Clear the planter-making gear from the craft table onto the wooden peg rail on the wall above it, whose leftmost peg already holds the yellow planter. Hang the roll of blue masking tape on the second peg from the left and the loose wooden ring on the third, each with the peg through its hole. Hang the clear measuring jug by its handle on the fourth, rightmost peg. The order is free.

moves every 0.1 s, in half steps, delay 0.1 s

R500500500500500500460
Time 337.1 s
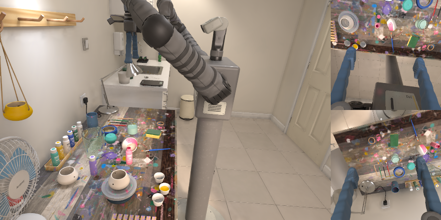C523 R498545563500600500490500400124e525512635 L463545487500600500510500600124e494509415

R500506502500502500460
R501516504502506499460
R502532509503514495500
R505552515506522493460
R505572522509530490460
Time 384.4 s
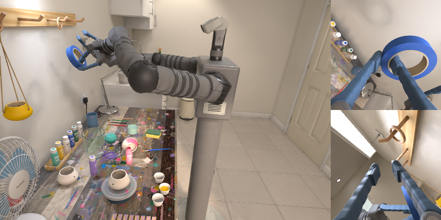C523 R390522529461442429424564490026e487564617 L398550487417550524465419547016e487542397

L462368419498504545500
L464370419498504545500
L467380424498504543500
L471396433497504536500
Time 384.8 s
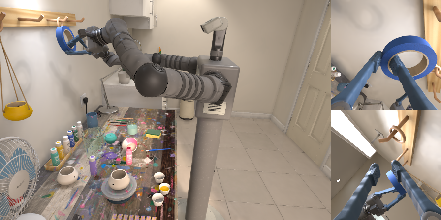C523 R390522529461442429424564490026e487564617 L392530474408529526487414549016e493543391

L477420449497502528500
L484442463499502520500
L491466479
L495482488501500506500
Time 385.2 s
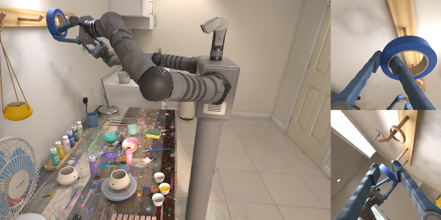C523 R390522529461442429424564490026e487564617 L388517466405515527501414550016e495544388

hold
L500498500
hold
hold
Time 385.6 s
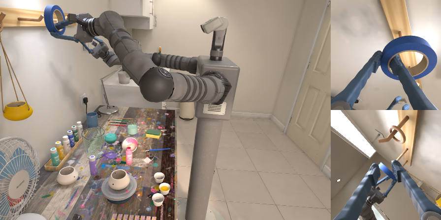C523 R390522529461442429424564490026e487564617 L388516465405513527502413550016e495544388

L489500502
L475500502
L454502503
L435504505
L425508505
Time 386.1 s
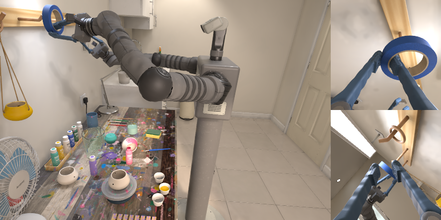C523 R390522529461442429424564490026e487564617 L384516465405513527502413550016e493544390

L423510504
L429514504
L437516504
L447522506
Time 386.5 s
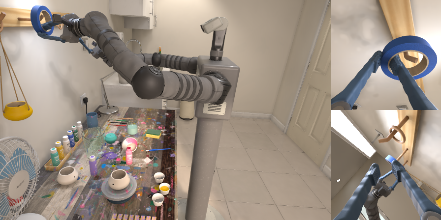C523 R390522528461442429424564490026e487564617 L372517466405513527502413550016e487545396

L460524505
L472526504
L485528505
L491522504
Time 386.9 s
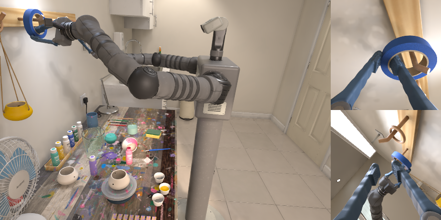C523 R390522529461442429424564490026e487564617 L365521467405513527502414550016e485547399

L495518503
hold
L498506500500500500522
L500502500
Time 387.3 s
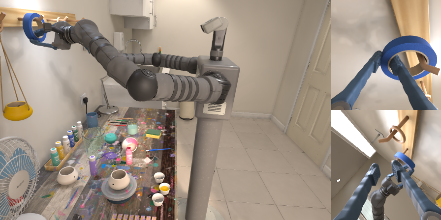C523 R390522529461442429424564490026e487564617 L364524467405513527502413550016e484548399

hold
hold
hold
hold
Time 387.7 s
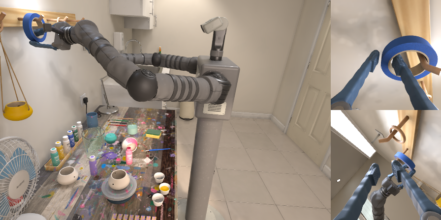C523 R390522529461442429424564490026e487564617 L364524467405513527502413550038e484548399

hold
L507498498
L517498496
L533496489
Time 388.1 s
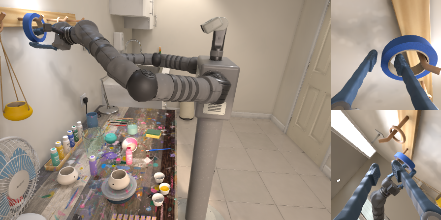C523 R390522529461442429424564490026e487564617 L365524467405513527502413550038e485548398

L548494487
L563492484
L577492486
L592496487
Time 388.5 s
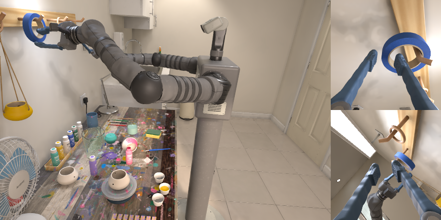C523 R390522529461442429424564490026e487564617 L374523465405513527502413550038e490549393

L601498489
L592500493
L573500497
L544500498
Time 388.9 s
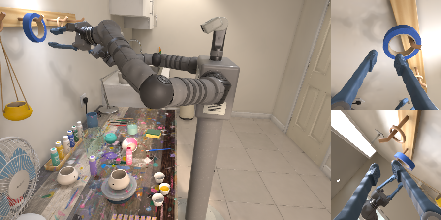C523 R390522529461442429423564490026e487564617 L389523463404513527502413550038e497549385

hold
L508500500
hold
hold
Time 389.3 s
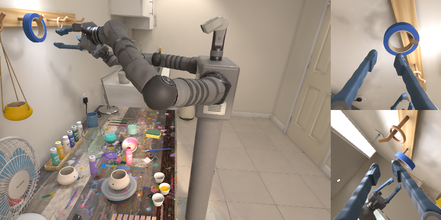C523 R390522529461442429424564490026e487564617 L392523463405513527502413550038e498549384

hold
L501512502499500496518
L505526503498500491500
L513552507496498481500
L518574510496496472500
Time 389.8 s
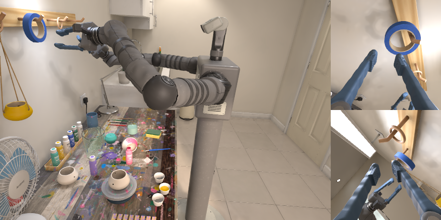C523 R390522529461442429424564490026e487564617 L392525464405516527500414551038e498549384

L525598514494496464500
L530616520494496457500e494486509
L534630521493496453500
L536636521492494449500
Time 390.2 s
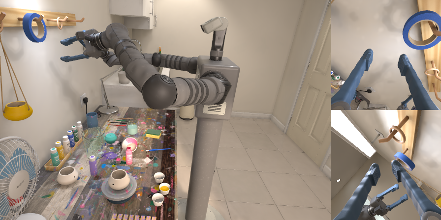C523 R390522529461442429424564490026e487564617 L396540466409534524483417553056e497548385

L536638521492494449500
L538636521492494449500
L539636520492494449500
L539636520492494447500
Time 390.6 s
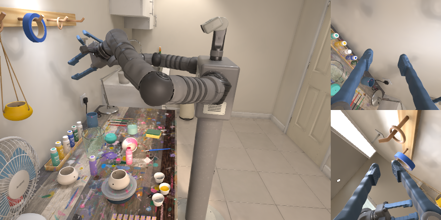C523 R390522529461442429424564490026e487564617 L402562469421558519460427555056e494547389

L539636520492494447500
L539636520492494449500
L540636520492494449500
L538634521492494449500
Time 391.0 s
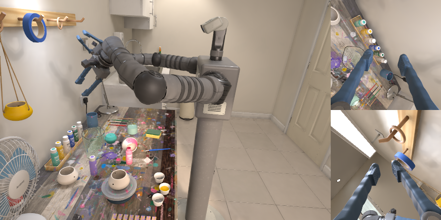C523 R390522529461442429424564490026e487564617 L407583473440579514440444556056e488548394

L540634522492494449500
L540632522492494449500
L540632520492494449500
L540628520493494451500
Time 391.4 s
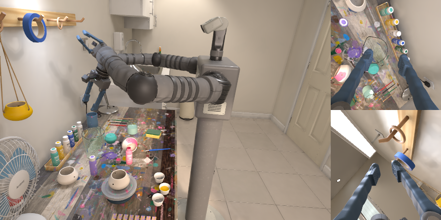C523 R390522529461442429424564490026e487564617 L414604476464593509425465556056e482552401

L537618517492496455500
L533604516495496460500
L524580512495498468500
L519558509497498477500
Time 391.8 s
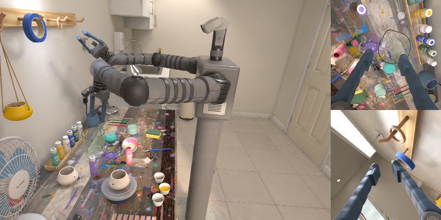C523 R390522529461442429424564490026e487564617 L419623479487599504417487555056e476557409

L511532507
L505516503
hold
hold
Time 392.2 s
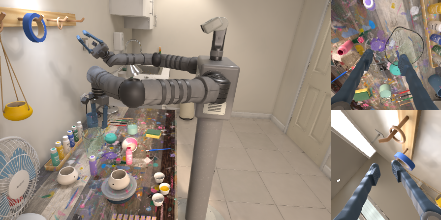C523 R390522529461442429424564490026e487564617 L421628480495600503416494554056e475559411

hold
L500514500
L498534500
L498562501
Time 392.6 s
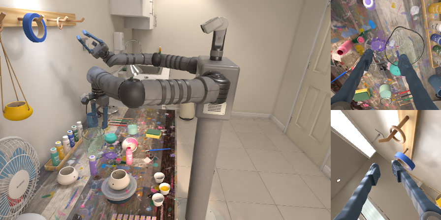C523 R390522529461442429424564490026e487564617 L421630480495600503416494554056e475560411

L495582503
L495590503
L495586503
L496574501
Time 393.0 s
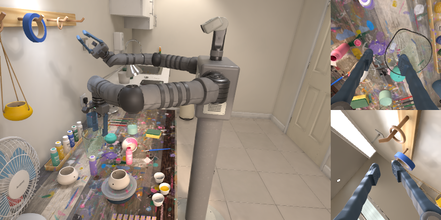C523 R390522529461442429424564490026e487564617 L420643480495600503416494555056e474567412

L498564501
L498550501
L498538501
hold
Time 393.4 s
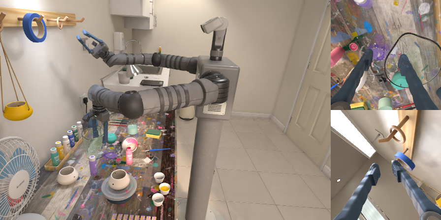C523 R390522529461442429424564490026e487564617 L420652480495600503416494554056e474572414

L500512500
L500504500
L500502500500500500460
L500500500500500500460
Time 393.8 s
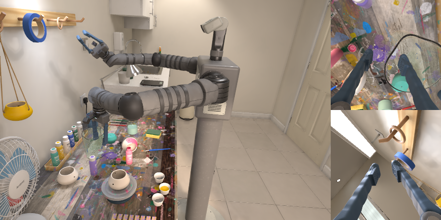C523 R390522529461442429424564490026e487564617 L420654480495600503416494555056e474572414

L500500500500500500460
L500500500500500500460
L500500500500500500465
hold
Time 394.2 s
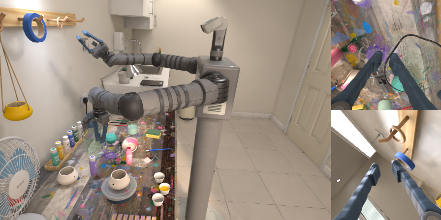C523 R390522529461442429424564490026e487564617 L420654480495600503416494555012e474572414

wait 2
L500498500
L500490500
L500476500
L502452500
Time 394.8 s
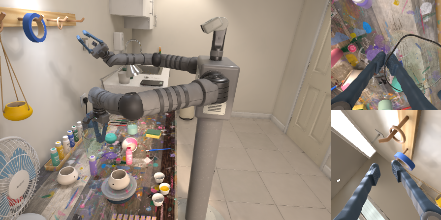C523 R390522529461442429424564490026e487564617 L420653480495600503416494554003e474572414

L506430499
L513406499
L521388499
L525378498
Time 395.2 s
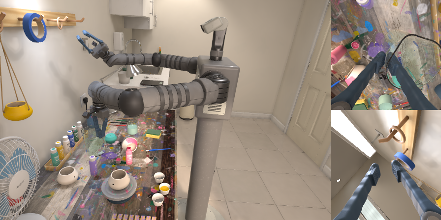C523 R390522529461442429424564490026e487564617 L421642480495600503416494554003e475565412

L528378496
L525396498
L519420496
L513452499
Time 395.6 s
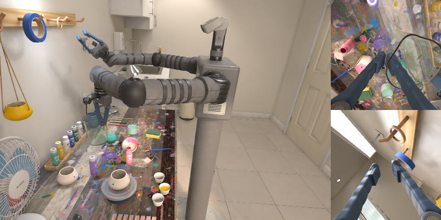C523 R390522529461442429424564490026e487564617 L425624480495600503416494555003e476555409

hold
L502490500
hold
hold
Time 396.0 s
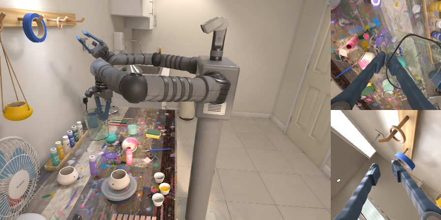C523 R390522529461442429424564490026e487564617 L426620480495600503416494554003e477554409

hold
R501512494504500499540
R503526486509500498540
R506550475515502495540e506496510
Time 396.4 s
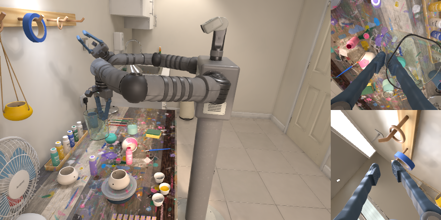C523 R390523528461443428424564491030e487564618 L426620480495600503416494554003e477554409

R508572465522502493540
R513598454529504490540
R517616446535504490540
R524630444541506491538e510506519
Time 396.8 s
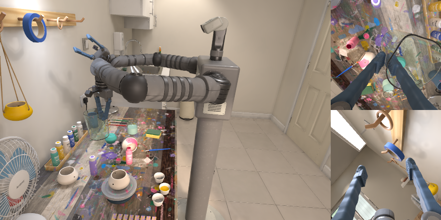C523 R392537521457455422427568501109e489564620 L426620480495600503416494555003e477554409

R527636447543506492500e512504519
R532640452545508494500e512506519
R535642457545508494500
R540642462546510497500
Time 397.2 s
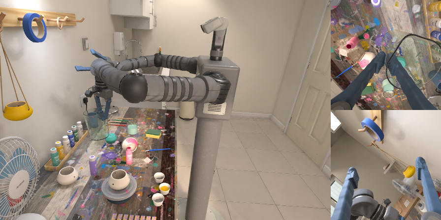C523 R396558513452476416429568520124e490566623 L426620480495600503416494555003e477554409

R544640471546510499500
R548638479547512501500
R551634485547514503500
R555628493548516507500
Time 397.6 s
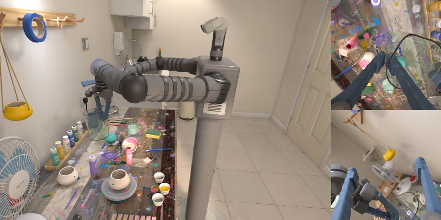C523 R403580509447497416432560541124e494575627 L426620480495600503416494554003e477554409

R558620499547518511500
R559606510544520515500e551632510
R559592520541522516500e556626507
R561572529538524521500e561616504
